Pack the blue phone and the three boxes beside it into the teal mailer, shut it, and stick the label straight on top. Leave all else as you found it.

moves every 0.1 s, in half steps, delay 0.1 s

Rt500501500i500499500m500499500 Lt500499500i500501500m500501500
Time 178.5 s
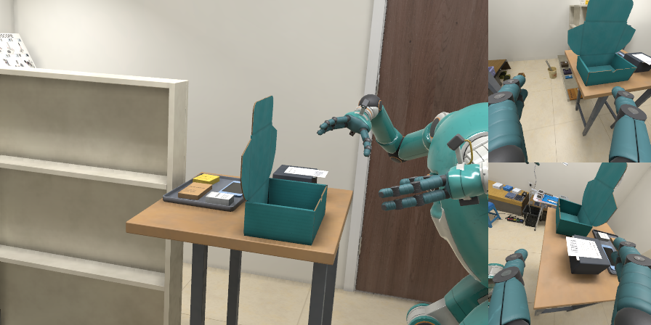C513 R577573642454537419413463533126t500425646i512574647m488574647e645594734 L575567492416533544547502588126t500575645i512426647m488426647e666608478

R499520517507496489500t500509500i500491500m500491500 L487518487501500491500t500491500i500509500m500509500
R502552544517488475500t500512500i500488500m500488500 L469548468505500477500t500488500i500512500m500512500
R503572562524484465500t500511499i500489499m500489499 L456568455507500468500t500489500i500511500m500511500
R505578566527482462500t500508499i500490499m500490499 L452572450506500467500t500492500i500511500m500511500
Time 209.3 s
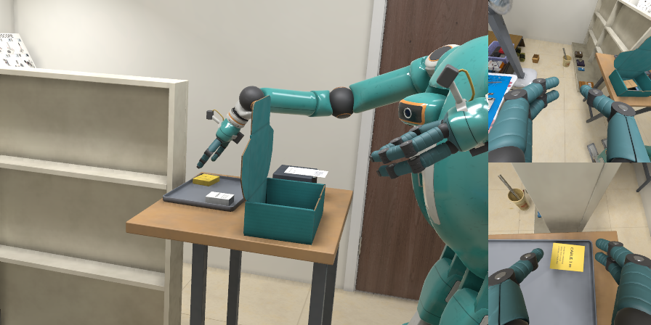C513 R477593648448583521527492596079t500451645i512547647m488548646e576547665 L552539436422551536533486593032t500525646i512476647m488476647e653557435

hold
R499536492t500501501m500499501
R498570488t500504501i500497500m500497500
R499566492t500503500i500498500m500498500e501522485
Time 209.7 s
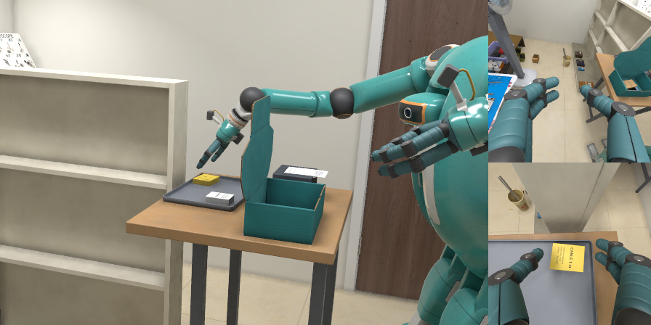C513 R477598647448582522527492596079t500451645i512547647m488547647e576550663 L552539436422551536533486593032t500525646i512476647m488476647e653557435

R499538498t500503500i500498500m500498500
R500516500t500500499
Rt500501500i500497500m500497500
Rt500499500i500500499m500500499
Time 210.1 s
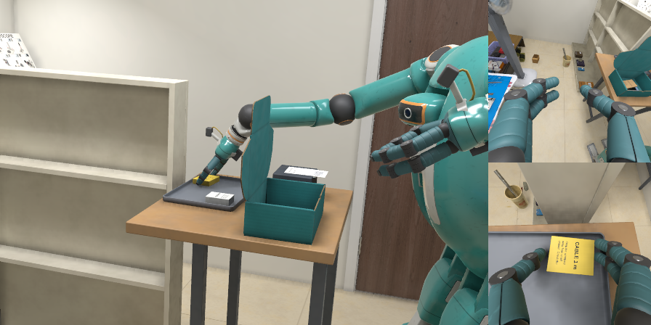C513 R477606647447582522527492596074t500454645i512545647m488545647e576552662 L552539436422551536533486593032t500525646i512476647m488476647e653557435

Ri500501500m500501500
Ri500501500m500501500
Rt500504500i500495500m500495500
Rt500512500i500488500m500488500
Rt500512500i500488500m500488500
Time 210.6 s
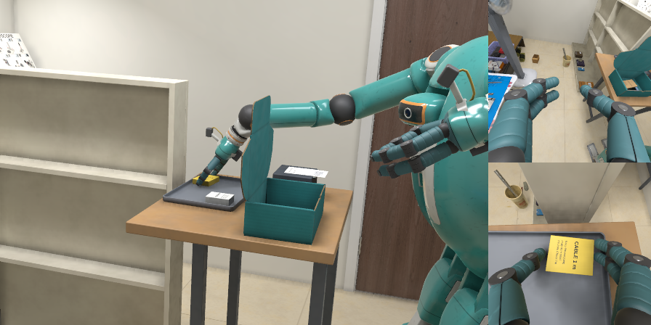C513 R477606647447582522527492596072t500454645i512544647m488544646e576552662 L552539436422551536533486593032t500525646i512476647m488476647e653557435

Rt500501500i500501500m500499500
Rt500503500i500500499m500497500
Rt500507499i500498499m500494499
R500498500t500508499i500496499m500492499
R501486502t500510499i500494500m500490499
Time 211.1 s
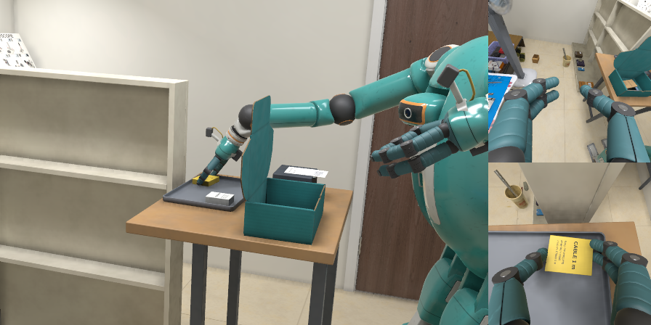C513 R477606647447582522527492596063t500459646i512538646m488541647e576552662 L552539436422551536533486593032t500525646i512476647m488476647e653557435

R501470502i500493500
R501450504
R502440508
R502458506
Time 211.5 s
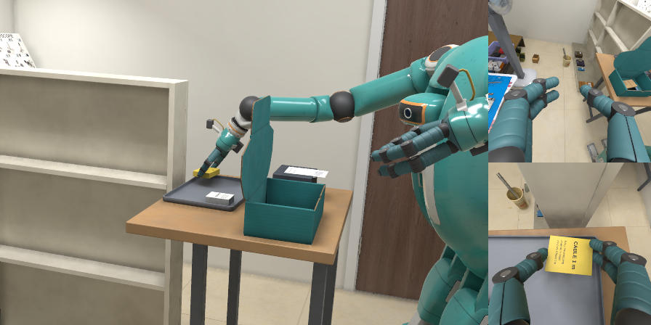C513 R477598647447582522527492596062t500459646i512537647m488541647e576550664 L552539436422551536533486593032t500525646i512476647m488476647e653557435

R501486502
hold
hold
R523486488499484498500
R551472477499468496500e534492554
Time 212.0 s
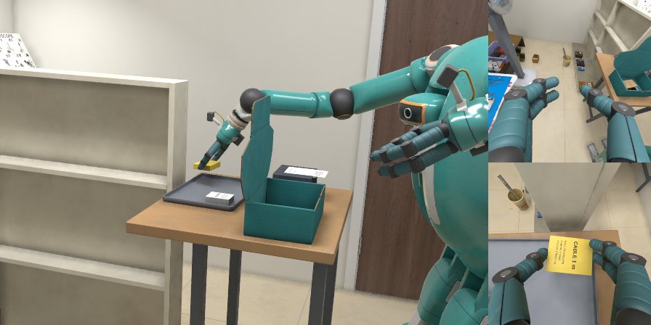C513 R477594648447582522527492596062t500459646i512537647m488541647e576548665 L552539436422551536533486593032t500525646i512476647m488476647e653557435

R565464475497462497500e544486564
R567466472497462497500
R574468470497460497500
R584474466496460495500
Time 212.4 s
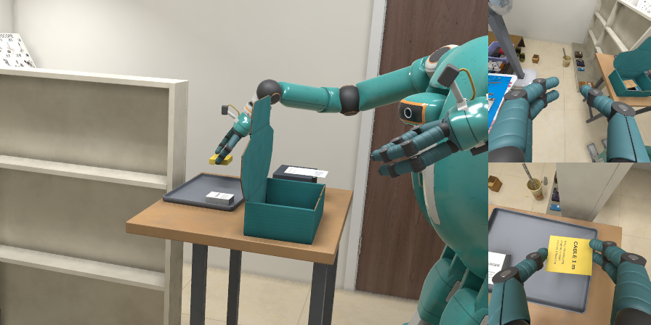C513 R489587642445583507502493600062t500459646i512537647m488541647e584546676 L552539436422551536533486593032t500525646i512476647m488476647e653557435

R594478467498466494500
R603484467499472496500e553486548
R607492467497476497500e555486545
R608496465497478497500e553486540
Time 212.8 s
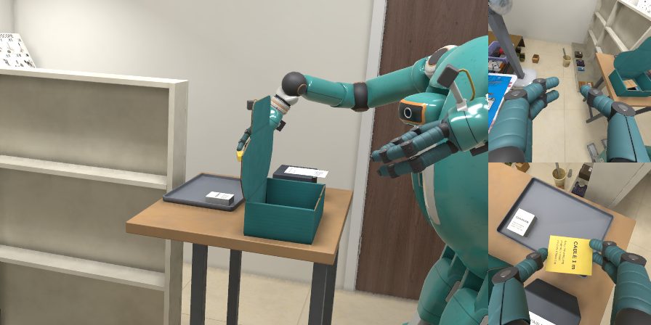C513 R512583633448585491474495597062t500459646i512537647m488541647e598543689 L552539436422551536533486593032t500525646i512476647m488476647e653557435

R607496459499478496500
R598496451499474498500
R580498434497468499500
R556500414497464499500
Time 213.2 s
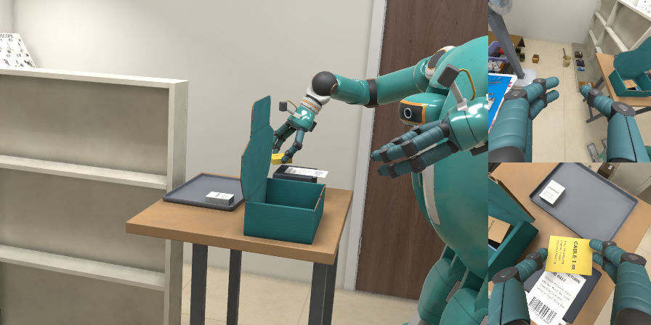C513 R532582625451586483460496592062t500459646i512537647m488541647e605541694 L552539436422551536533486593032t500525646i512476647m488476647e653557435

R525502402498462501500
R500502395499462503500
R486502391499462503500
R479504391499460503500e428516435
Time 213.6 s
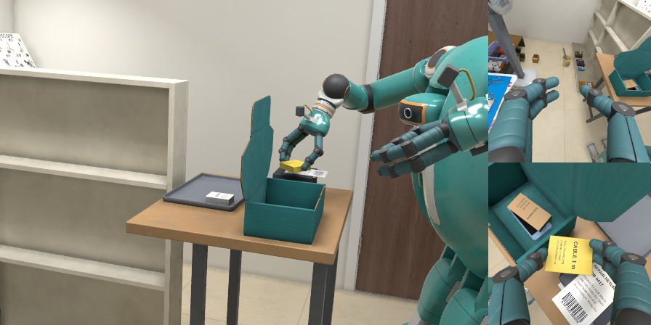C513 R539582605457585469437496577062t500459646i512537647m488541647e598547688 L552539436422551536533486593032t500525646i512476647m488476647e653557435

R477504390499460503500
R477502390499462504500
R479502389499462504500
R478506394499460504500
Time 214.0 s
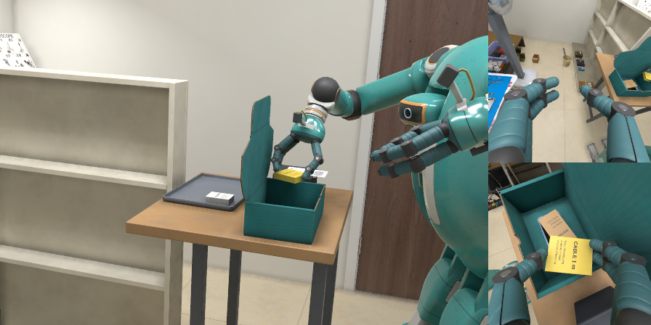C513 R533583578468584456415495553062t500459646i512537647m488541647e580550668 L552539436422551536533486593032t500525646i512476647m488476647e653557435

R480518408499460503500
R482534426497462503500
R488560456497462505500
R494580481499464504500
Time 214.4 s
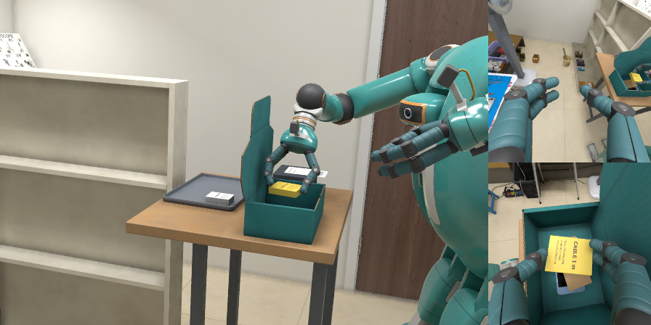C513 R530588559480583447404493526062t500459646i512537647m488541647e573553655 L552539436422551536533486593032t500525646i512476647m488476647e653557435

R498566494499478503500
R500540500
R501518502
hold
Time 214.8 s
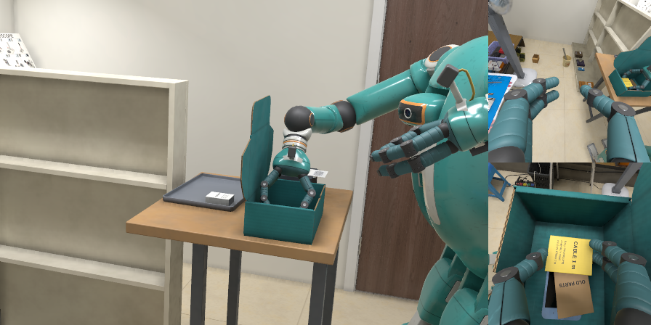C513 R529601558486582445401492512062t500459646i512537647m488541647e575557654 L552539436422551536533486593032t500525646i512476647m488476647e653557435

hold
Rt500507499i500495499m500493499
Rt500502500i500498500m500498500
Rt500499500i500501500m500501500
Rt500498500i500503500m500502500
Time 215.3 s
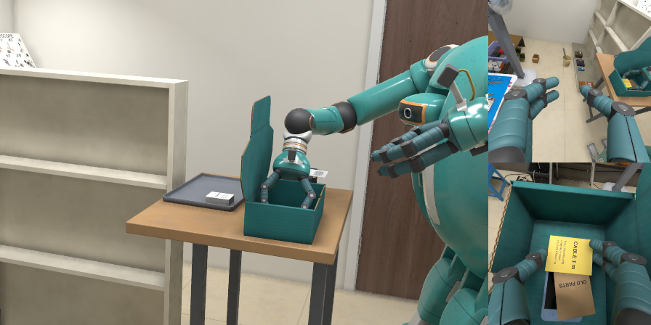C513 R529601558486582445401492513063t500459646i512538647m488541647e575557654 L552539436422551536533486593032t500525646i512476647m488476647e653557435

Rt500497500i500504500m500503500
Rt500496500i500505500m500504500
Ri500506500
Rm500501500
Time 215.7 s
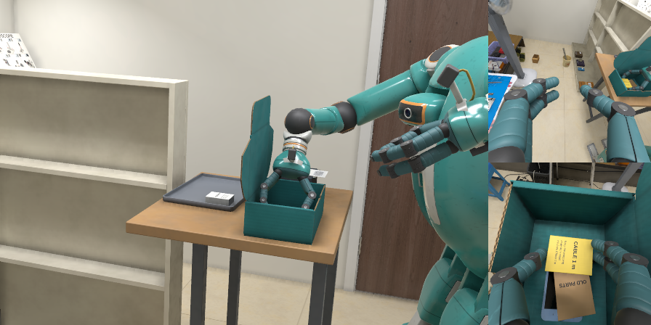C513 R529601558486582445401492513070t500456646i512541647m488544647e575557654 L552539436422551536533486593032t500525646i512476647m488476647e653557435

R500492500e495490504
R501454502497502499500i500501500e490474509
R503416510494504496500
R515410533494506494500
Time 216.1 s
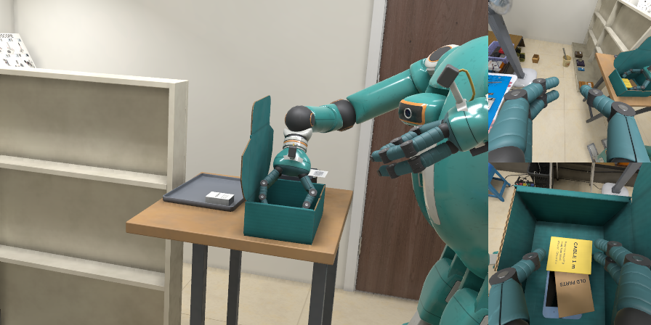C513 R529597558486582444401492513074t500454646i512545647m488546647e574554655 L552539436422551536533486593032t500525646i512476647m488476647e653557435

R527430556493508492500
R538458578493508492500
R546482590494506494500
R550496595494506494500
